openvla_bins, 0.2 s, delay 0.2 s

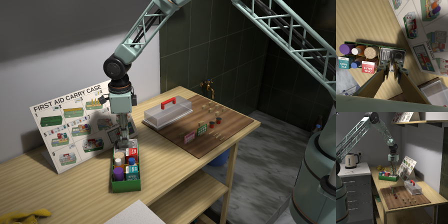R -185 116 1224, 0 85 52, -12 -52 85, 12. Camera 847, 0 -85 -52

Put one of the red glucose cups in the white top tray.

153 109 134 129 127 126 77
